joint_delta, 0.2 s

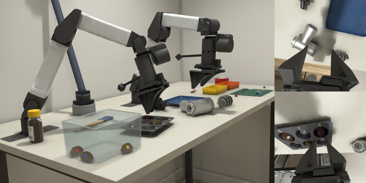R joints 47 28 85 51 101 31, 354 4 53, 32 7 -94, -25 97 -2, 31. L joints 1 28 73 82 89 2, 398 291 109, -6 -1 -100, -1 100 -1, 75. Camera 1039 -888 301, -63 76 -16, 77 63 -5

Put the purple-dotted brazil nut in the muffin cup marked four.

R505501526481502520500
